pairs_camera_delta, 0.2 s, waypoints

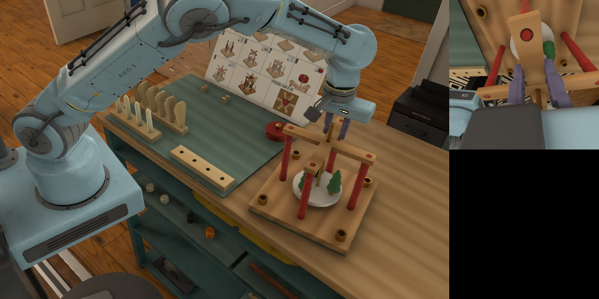R 236 -47 856, -1 76 65, 85 35 -40, 25. Base. Camera 710, 1 -76 -65

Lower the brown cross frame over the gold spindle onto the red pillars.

position x=+0 y=+2 z=+2 rotation rx=-0.1 ry=+0.0 rz=-0.1 grip=-25
